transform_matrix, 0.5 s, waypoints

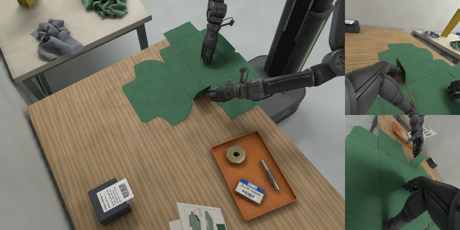R 441 -50 793, 8 -4 -100, 70 71 3, 81, tips 17 -11 102, 17 89 104, 4 89 105, -11 90 102, -24 88 86. L 549 156 847, -24 -71 -66, -97 16 18, 81, tips 12 10 103, 17 -90 104, 3 -90 105, -11 -90 102, -24 -88 86. Base. Camera 1035 694 1872, -21 -45 -87, -85 52 -6
right matrix: -0.709 0.700 0.082 0.441 0.699 0.714 -0.045 -0.050 -0.090 0.026 -0.996 0.793; gripper: 0.081; thumb: 0.017 -0.011 0.102; index: 0.017 0.089 0.104; middle: 0.004 0.089 0.105; ring: -0.011 0.090 0.102; little: -0.024 0.088 0.086
left matrix: 0.020 -0.970 -0.243 0.549 -0.680 0.165 -0.715 0.156 0.733 0.180 -0.656 0.847; gripper: 0.081; thumb: 0.012 0.010 0.103; index: 0.017 -0.090 0.104; middle: 0.003 -0.090 0.105; ring: -0.011 -0.090 0.102; little: -0.024 -0.088 0.086
base: 0.000 0.000 0.000

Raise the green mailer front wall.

right matrix: -0.710 0.699 0.081 0.443 0.698 0.715 -0.046 -0.052 -0.090 0.024 -0.996 0.787; gripper: 0.072; thumb: 0.007 -0.006 0.102; index: 0.018 0.089 0.104; middle: 0.004 0.090 0.105
left matrix: -0.216 -0.943 -0.254 0.556 -0.799 0.320 -0.510 0.098 0.562 0.093 -0.822 0.818; index: 0.018 -0.089 0.104; middle: 0.003 -0.089 0.105
